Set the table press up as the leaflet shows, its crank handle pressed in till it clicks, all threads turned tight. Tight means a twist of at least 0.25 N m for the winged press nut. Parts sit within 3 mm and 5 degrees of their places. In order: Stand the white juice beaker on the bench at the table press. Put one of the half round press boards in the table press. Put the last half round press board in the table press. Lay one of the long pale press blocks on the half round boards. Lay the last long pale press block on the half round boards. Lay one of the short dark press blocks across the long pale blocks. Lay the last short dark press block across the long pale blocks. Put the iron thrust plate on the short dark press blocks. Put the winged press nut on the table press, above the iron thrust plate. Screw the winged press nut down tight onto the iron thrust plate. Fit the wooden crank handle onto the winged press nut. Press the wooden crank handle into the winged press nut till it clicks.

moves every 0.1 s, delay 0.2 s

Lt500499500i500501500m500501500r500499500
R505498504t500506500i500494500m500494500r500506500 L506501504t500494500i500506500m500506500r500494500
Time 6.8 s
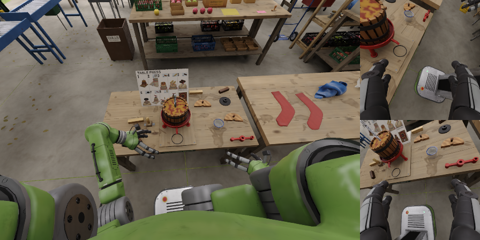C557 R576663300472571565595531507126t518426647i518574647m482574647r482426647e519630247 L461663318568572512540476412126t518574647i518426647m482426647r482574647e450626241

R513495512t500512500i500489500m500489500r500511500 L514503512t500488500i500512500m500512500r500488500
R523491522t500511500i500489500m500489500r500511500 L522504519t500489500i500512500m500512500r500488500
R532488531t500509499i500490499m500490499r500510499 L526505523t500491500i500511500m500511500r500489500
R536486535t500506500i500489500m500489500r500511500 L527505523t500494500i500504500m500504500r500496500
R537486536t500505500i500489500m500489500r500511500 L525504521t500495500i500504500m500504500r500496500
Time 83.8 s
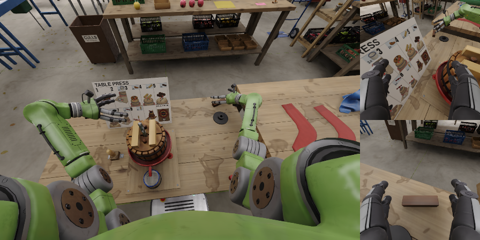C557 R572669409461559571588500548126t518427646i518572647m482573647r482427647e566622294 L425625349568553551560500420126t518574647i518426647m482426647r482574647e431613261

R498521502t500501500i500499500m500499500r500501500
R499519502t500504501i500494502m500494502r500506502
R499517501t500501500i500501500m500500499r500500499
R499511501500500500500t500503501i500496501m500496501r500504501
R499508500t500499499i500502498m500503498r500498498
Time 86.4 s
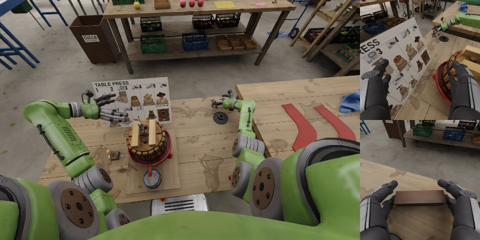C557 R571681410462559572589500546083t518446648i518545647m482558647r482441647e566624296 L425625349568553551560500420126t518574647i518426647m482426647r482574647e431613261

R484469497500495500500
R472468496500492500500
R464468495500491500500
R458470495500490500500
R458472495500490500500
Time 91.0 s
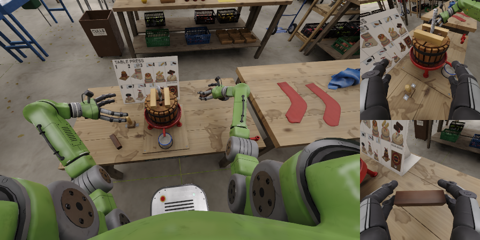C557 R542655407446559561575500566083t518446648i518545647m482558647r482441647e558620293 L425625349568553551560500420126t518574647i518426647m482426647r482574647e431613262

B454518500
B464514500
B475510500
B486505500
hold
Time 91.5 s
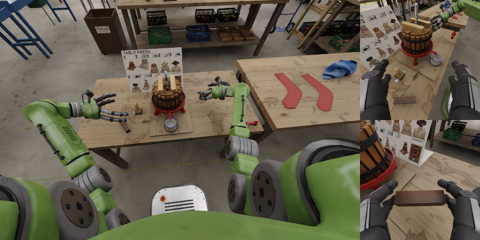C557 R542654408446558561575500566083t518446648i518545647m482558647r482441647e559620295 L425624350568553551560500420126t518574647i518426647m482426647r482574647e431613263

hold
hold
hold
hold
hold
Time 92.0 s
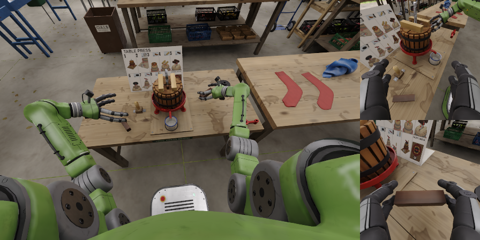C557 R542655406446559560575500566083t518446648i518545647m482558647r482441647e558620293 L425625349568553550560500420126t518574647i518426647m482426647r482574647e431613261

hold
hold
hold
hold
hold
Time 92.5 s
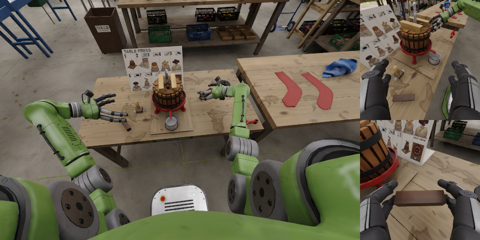C557 R542655407446559561575500566083t518446648i518545647m482558647r482441647e558620293 L425625349568553551560500420126t518574647i518426647m482426647r482574647e431613261

hold
R494489502500502500500 L496509502499499501500t500496500i500503500m500503500r500496500
R486479507500505500500 L491521506498499503500t500497501i500503501m500503501r500496501
R476467513500508500500 L485534511497498505500t500494502i500508503m500509503r500491503
R470459516500510500500 L481542514496498506500t500498500i500502500m500503500r500498500
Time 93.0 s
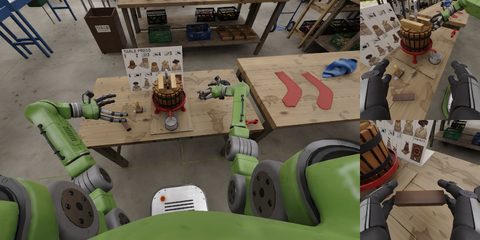C557 R540651408448559562577500564083t518446648i518545647m482558647r482441647e557619294 L423629350567555550560500420126t518571647i518429647m482428647r482571647e430614263

R467453518500511500500 L479547515495497506500t500498500i500504501m500503501r500497501
R466453517501511500500 L479547515496497506500t500497501i500505501m500504501r500495501
R467453517501511500500 L480548514496497507500t500502500i500497499m500497499r500503499
R467453517500511500500 L482547512496497507500t500498500i500502500m500503500r500498500
R467453517500511500500 L487541509496497505500t500502499i500497498m500496498r500504498
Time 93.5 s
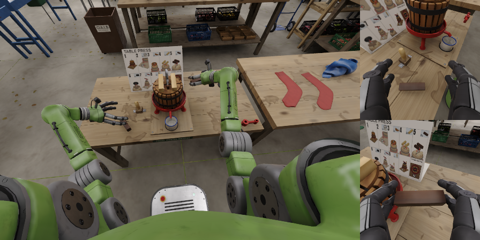C557 R524629417460559571587500549083t518446648i518545647m482558647r482441647e549612298 L413652358560564548563500422117t518567648i518434649m482434649r482565649e425618269

R465455514500511500500 L493534505498497504500t500498500i500501500m500501500r500499500
R460458507500511500500 L497523502t500502499i500497499m500497499r500503499
R455464498500511500500 L499513499i500498499m500498499r500502499
R451474486501511500500 L500504499
R450485476501511500500 Lm500499499
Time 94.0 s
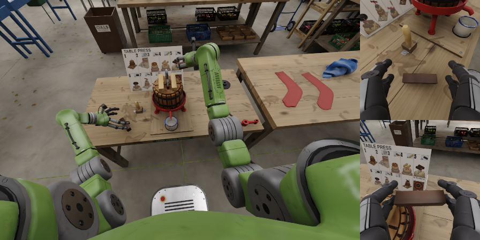C557 R505608423475559577595500531083t518446648i518545647m482558647r482441647e536600304 L409668360555569547565500424120t518568647i518432647m482432647r482568647e424622271

R450497469500512500500
R454506469500511500500
R468516477500508500500 L501499499
R483523487500504500500
R495520495
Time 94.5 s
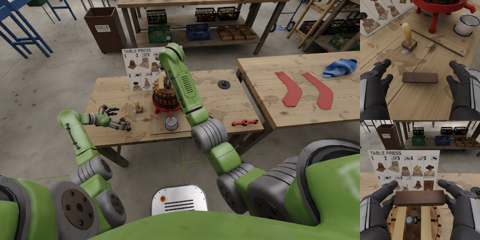C557 R482608410490559580599500513083t518446648i518545647m482558647r482441647e523600297 L409668361554569547566500424122t518569647i518431647m482431647r482569647e425622271

R500513498
R502505499
hold
hold
hold
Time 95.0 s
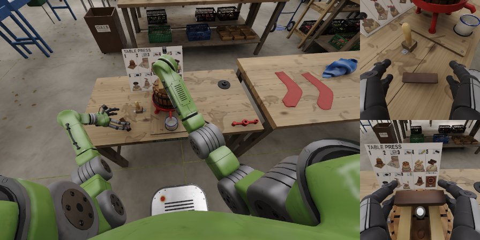C557 R480614409491559580599500512083t518446648i518545647m482558647r482441647e523603295 L409668361554569547566500424122t518569647i518431647m482431647r482569647e424622271

hold
hold
R502499499
hold
R502499499
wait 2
R501504498500501500500 L503506500499500500500
R501508498 L504514501
R501510498 L505520501
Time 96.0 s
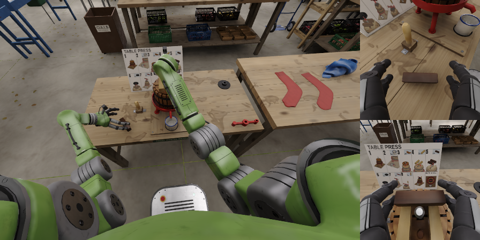C557 R480614409491559580599500511083t518446648i518545647m482558647r482441647e523603295 L409669361554569547566500424122t518569647i518431647m482431647r482569647e424622271

R502508499 L504521501
R502507499 L503520501
R501505499 L502516501
L502512500
R501501498 L502507500
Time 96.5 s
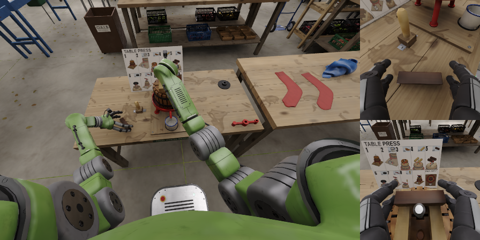C557 R481619409491559580599500511083t518446648i518545647m482558647r482441647e523605295 L411679362555570547565499424122t518569647i518431647m482431647r482569647e424624273

hold
hold
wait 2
R501498500
L501499499500501500500
R501498500
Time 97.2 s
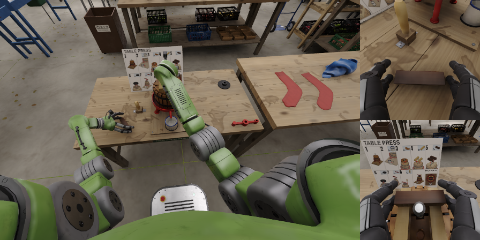C557 R481619409491559580599500511083t518446648i518545647m482558647r482441647e523606294 L411682362554570547566500424122t518569647i518431647m482431647r482569647e424625273

hold
R501499499
R501500499
hold
hold
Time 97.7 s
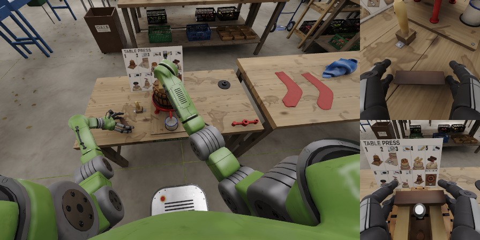C557 R480619409491559580599500511083t518446648i518545647m482558647r482441647e523605295 L411682362555570546565499424122t518569647i518431647m482431647r482569647e424624273

hold
Rt500499500i500502501m500490501r500510501 L500500500500499500500t500494500i500505500m500506500r500495500
R501500499t500493500i500511501m500498501r500502501 Lt500488500i500511500m500511500r500489500
Rt500487499i500520500m500508500r500493500 L500500500501499500500t500489500i500511500m500512500r500489500
R502498497t500487499i500521499m500511500r500490500 Lt500492500i500511500m500511500r500489500
R503492489m500510499r500491499 Lt500495500i500504500m500499500r500501500
R505486479m500505500 Lt500496500i500504500m500499500
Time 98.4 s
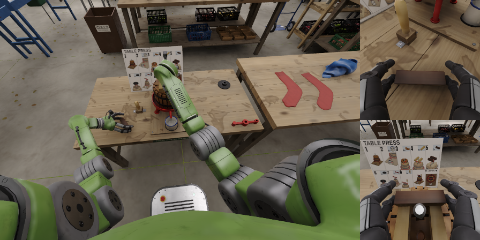C557 R480619409491559580599500511107t518437647i518559648m482562647r482438647e523606295 L411682362554569547566500425100t518558647i518442647m482441647r482560647e424625273

R515484469499499500500r500499500 Lt500505500i500503500m500506501r500494501
R528486463499497500500 Lt500502501i500509501m500513501r500487501
R538491463498496500500 Lm500513501r500487501
R544498467498496500500e526514471 Lt500497500i500507500m500513500
R548504473498497500500e526515474 L501497499m500513501r500488501e500501501
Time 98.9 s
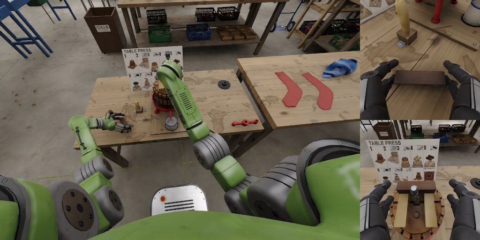C557 R488613396489559580599500514122t518431647i518569647m482569647r482431647e531609283 L411682362555569547566500425091t518557648i518450647m482442647r482559647e424625273

R550510478498497500500 L501495499e501500500
R549516488498496500500 L501489500e501497500
R548524498498496499500 L502484500500499501500e502497499
R543530511498497499500 L506474502500496501500e507498495
R537534519498497500500 L512467504500493500500e513500490
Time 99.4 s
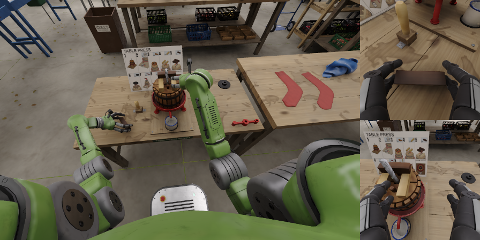C557 R511617386483561577598501521122t518431647i518569647m482569647r482431647e543615272 L411679362554569548566500425083t518554647i518455647m482442646r482559647e425624273

R533535525499497500500 L522459508500489500500
R531534526499496500500 L530454511500487500500
R525529522499497500500 L535452513500486500500
R519521517499498500500 L537453515500485499500
R511512509500499499500 L538454515500485499500
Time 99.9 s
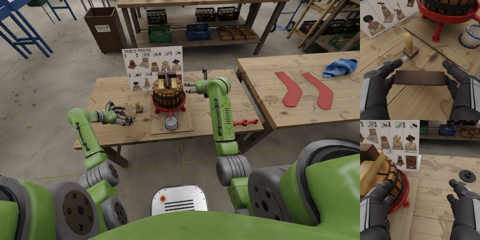C557 R528635397478564574596501527122t518431647i518569647m482569647r482431647e547618278 L420660366545570556578500437083t518554647i518455647m482442646r482559647e434624266

L537454515501485500500
L537454514501486500500
L537454514501486499500
L537454515500485499500
L537454515500485500500
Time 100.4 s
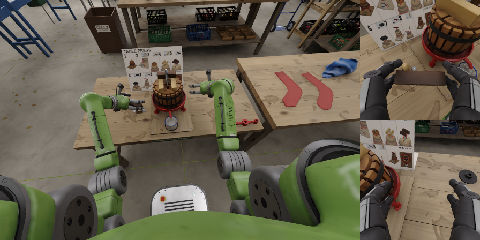C557 R532640401478564573596500529122t518431647i518569647m482569647r482431647e548619280 L438637375529570566591500460083t518554647i518455647m482442646r482559647e443620265

L537455515500485500500
L538455515500485500500
L541459517500485500500e521480526
L545466519501485500500e525481528
L549482520501485499500e529485526
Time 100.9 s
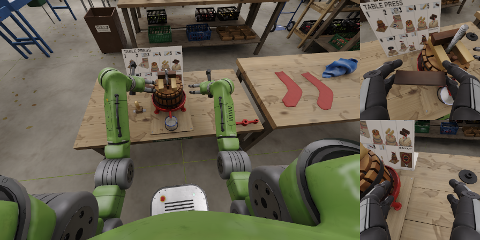C557 R531640401478564573596500528122t518431647i518569647m482569647r482431647e547619280 L457615383510570571599500485083t518554647i518455647m482442646r482559647e451610275

L551496520500486499500
L543508517500488500500
L531513512501491500500
L515514506
L504510501
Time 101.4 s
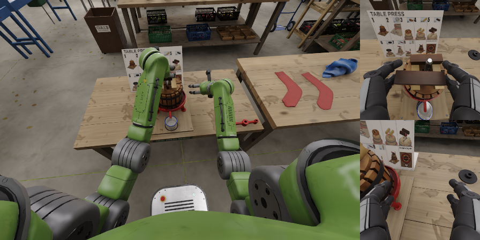C557 R531640400478564573596500528122t518431647i518569647m482569647r482431647e547619279 L479610394493570571600501510083t518554647i518455647m482442646r482559647e464604285

L499504499
L499502498500500500500
L499500499
hold
hold
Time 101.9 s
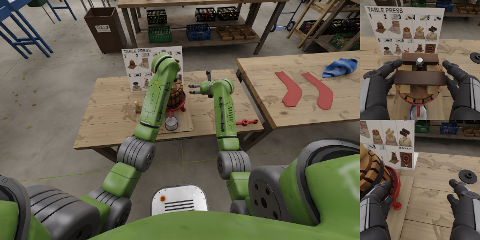C557 R531640400478564573596500528122t518431647i518569647m482569647r482431647e547619280 L482614395491570571599500512083t518554647i518455647m482442646r482559647e465605285

hold
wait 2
R498499498 L499499498
R497499498
hold
hold
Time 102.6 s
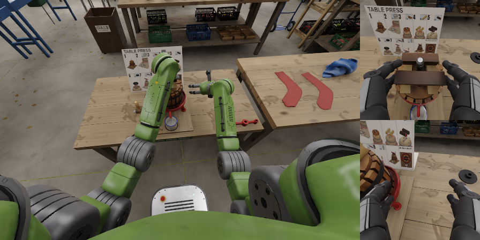C557 R531640400478564573596500529122t518431647i518569647m482569647r482431647e547619279 L481614395491570571599500512083t518554647i518455647m482442646r482559647e465605284

hold
L498504498
L498509497
L498511497
L500509498
L500506499
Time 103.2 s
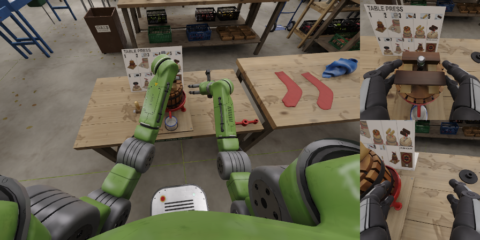C557 R531640400478564573596500529122t518431647i518569647m482569647r482431647e547619279 L481617394491570571599500512083t518554647i518455647m482442646r482559647e464607283

L500505499
hold
L499501499
hold
hold
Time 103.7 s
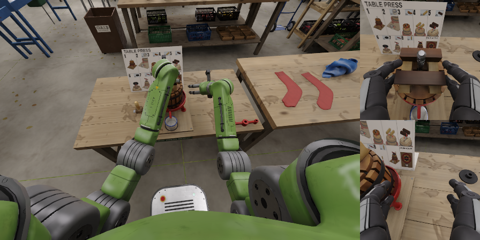C557 R531640400478564573596500529122t518431647i518569647m482569647r482431647e547619279 L481620394491570571599500512083t518554647i518455647m482442646r482559647e464608283

hold
Lt500501500i500498500m500510501r500490501
L500500499t500507500i500489501m500502502r500498501
Lt500512499i500479500m500492501r500507500
L500498497t500513499i500479499m500489500r500510500
L500491490m500490499r500509499
L498484481500502500500m500495499
L486483469501509500500r500501500
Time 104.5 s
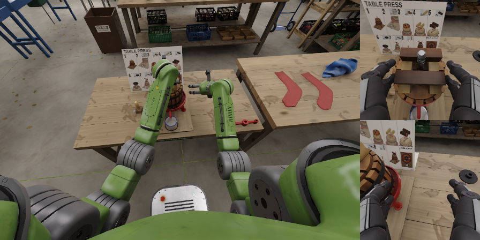C557 R531640400478564573596500529122t518431647i518569647m482569647r482431647e547619279 L481619394491570571599500512116t518567647i518435647m482434647r482567647e464608282

L472488461501517500500
L458496460501521500500i500499500
L452503464501523499500
L449509468501523499500
L449510469501523500500e477510477
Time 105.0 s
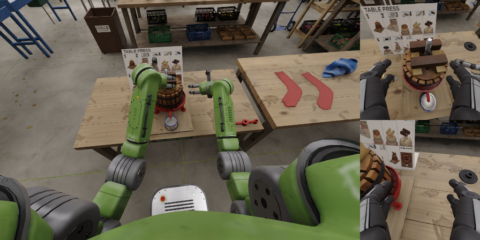C557 R531640400478564573596500529122t518431647i518569647m482569647r482431647e547619280 L470614378508568573599500489122t518569646i518431647m482431646r482569647e453614267

R500500500 L449511469501523500500e480506483
L449510469501523499500e481503491
L449509469501523499500
L449510469501523499500
L449510469501524499500
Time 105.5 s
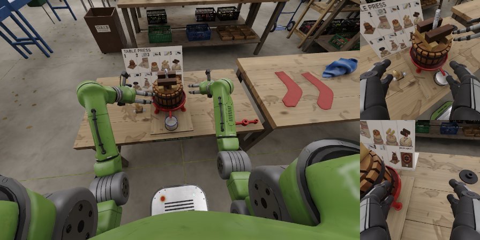C557 R531639400478564573596500529122t518431647i518569647m482569647r482431647e547619280 L446619362537566565587500451122t518569646i518431647m482431646r482569647e443616258

L450510470501523499500
L458508475501519499500
L469506481501514499500
L484503489500508500500
L494500495
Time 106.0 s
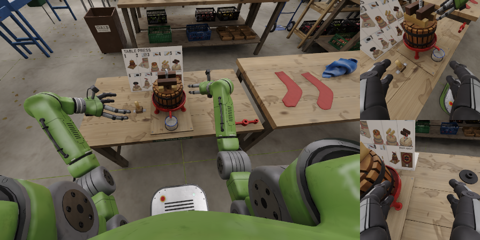C557 R531639400478564573596500529122t518431647i518569647m482569647r482431647e548619280 L423624348560564549563500423122t518569646i518431647m482431646r482569647e432610262

hold
L501499499
hold
hold
L501500500
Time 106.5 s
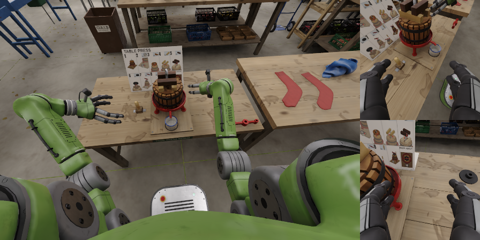C557 R531639400478564573596500529122t518431647i518569647m482569647r482431647e547619280 L421624346562564546560500420122t518569646i518431647m482431646r482569647e430609262

L502500500
L502500500
hold
hold
hold
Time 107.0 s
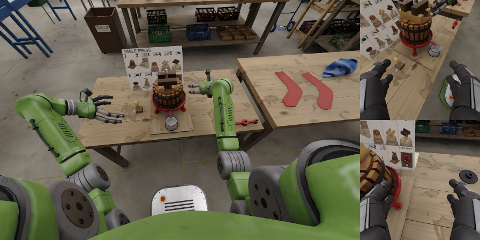C557 R531639400478564573596500529122t518431647i518569647m482569647r482431647e547619280 L421625346562564546560500420122t518569646i518431647m482431646r482569647e430609262

B502499500
B508496500
B518492500
B529488500
B538485500
B545482500
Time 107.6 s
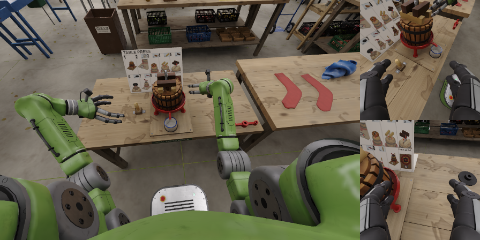C557 R531639401478564574596500528122t518431647i518569647m482569647r482431647e548619282 L421624347562564546560500420122t518569646i518431647m482431646r482569647e431609265

B551479500
B555476500
B558475500
B559475500
B559476500
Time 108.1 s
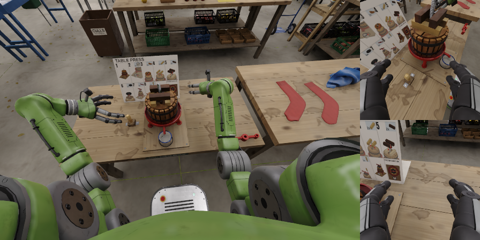C557 R531639401478564573596500528122t518431647i518569647m482569647r482431647e548619280 L421625346562564546560500420122t518569646i518431647m482431646r482569647e431609263

B557476500
B553478500
B546480500
B539484500
B531487500
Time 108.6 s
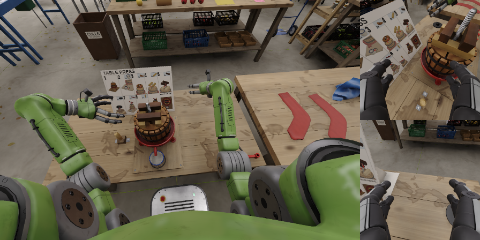C558 R531640400478564573596500529122t518431647i518569647m482569647r482431647e547619278 L421625346562564545560500420122t518569646i518431647m482431646r482569647e430609261

B522491500
B512495500
hold
hold
hold
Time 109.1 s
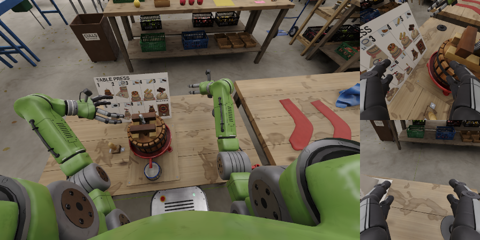C558 R531640400478564573596500529122t518431647i518569647m482569647r482431647e547619278 L421625345562564546560500420122t518569646i518431647m482431646r482569647e430609261

hold
hold
hold
hold
hold
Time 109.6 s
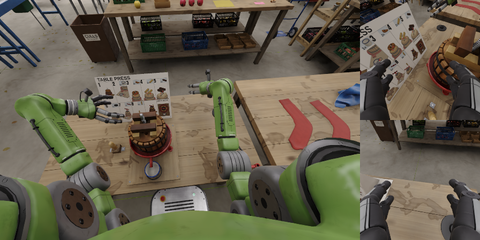C557 R531640400478564573596500529122t518431647i518569647m482569647r482431647e547619280 L421625346562564546560500420122t518569646i518431647m482431646r482569647e430609262

hold
R509505496495501498500t500506500i500495500m500495500r500505500
R519514493488502497500t500512500i500490500m500489500r500511500
R532523490480504495500t500512500i500489500m500489500r500511500
R539530487475505494500t500508500i500489500m500489500r500511500
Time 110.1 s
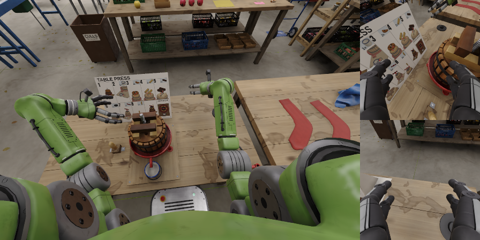C557 R534642399481570569596500527111t518437647i518564647m482564647r482437647e548618282 L421625346562564546560500420122t518569646i518431647m482431646r482569647e431609263

R544532486472506493500t500504500i500489500m500489500r500511500
R545534485471506494500t500504500i500489500m500489500r500511500
R545533485470506494500t500505500i500489500m500489500r500511500
R544532485471506494500t500507500i500489500m500489500r500511500
R537526488476505496500t500508500i500489500m500489500r500512500
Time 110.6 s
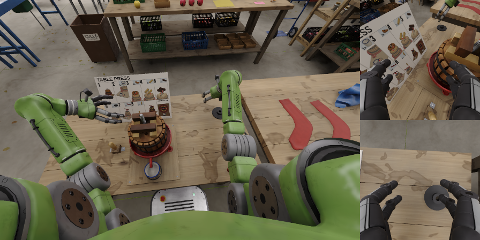C557 R556660392494595530598501518083t518448647i518547647m482547647r482453647e553608296 L421625346562564546560500420122t518569646i518431647m482431646r482569647e430609262

R528521490482504497500t500509500i500490500m500490500r500505500
R518513493488502498500t500509500i500495500m500495500r500505500
R510507495493501498500t500508500i500497500m500497500r500503500
Rt500501499i500496499m500496499r500504499
Rt500504499i500490498m500490498r500510498
